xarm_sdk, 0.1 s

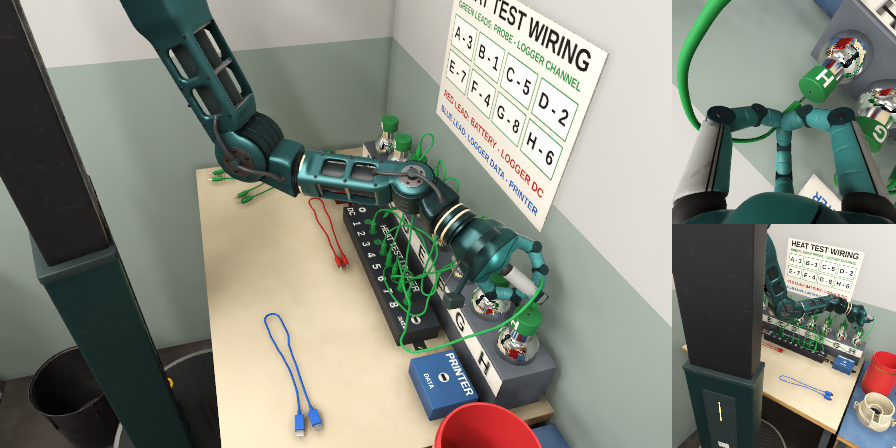R 453 -482 245, 57 -57 -59, 41 82 -39, 0, tips 0 -10 138, 4 3 135, -9 5 138. Base. Camera -55 -745 797, 39 65 -65, 86 -51 1
arm.set_servo_cartesian([452.6, -481.8, 245.3, -146.8, 44.7, 178.0])
arm.set_gripper_position(1)
arm.move_thumb(0.0, -9.7, 138.0)
arm.move_index(4.5, 2.6, 134.6)
arm.move_middle(-8.9, 5.1, 138.2)
base.move(0.0, 0.0, 0.0)

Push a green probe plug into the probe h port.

arm.set_servo_cartesian([451.7, -480.9, 239.6, -146.5, 45.2, 178.6])
arm.set_gripper_position(36)
arm.move_thumb(0.0, 7.8, 123.8)
arm.move_index(-11.5, -6.4, 119.3)
arm.move_middle(12.1, -6.9, 117.2)
